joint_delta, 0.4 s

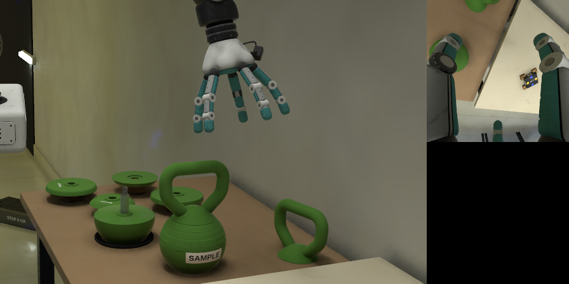R joints 10 12 115 -18 40 113, 561 -142 337, 19 -24 -95, -36 -92 16, 158, tips 0 -90 147, 85 -28 147, 53 73 147, -53 73 147, -85 -28 147. Torso joints 788. Base. Camera 148 -1409 605, 27 94 -23, 96 -27 4

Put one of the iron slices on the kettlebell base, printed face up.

R384565433554537555500
